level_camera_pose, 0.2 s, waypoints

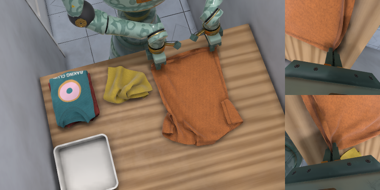R 53 1274 461, 7 96 -28, 26 -29 -92, 3. L 294 1274 546, 19 95 -25, -24 29 93, 3. Base. Camera 1302, -1 97 25, 100 1 0
R513819365507596472526471408003 L573819387519595475476529593003 B500500500

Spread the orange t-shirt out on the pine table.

R512820369506597476526476407000 L572821391517596480476524594000
